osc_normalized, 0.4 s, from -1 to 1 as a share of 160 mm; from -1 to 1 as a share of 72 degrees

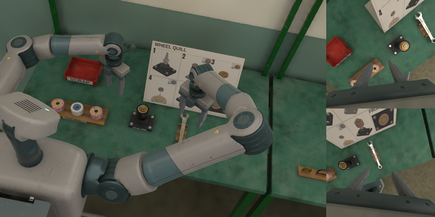R 464 -446 237, 0 1 -100, -53 -85 0, 83. L 576 -110 191, -1 0 -100, -52 -86 0, 58. Base. Camera -379 -376 1442, 58 3 -81, 17 -98 8

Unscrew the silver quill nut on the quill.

[0.059, -0.116, -0.135, -0.001, 0.006, -0.204, -0.06, -0.090, -0.455, -0.056, 0.000, -0.001, -0.220, 0.48, 0.000, 0.000, 0.000]
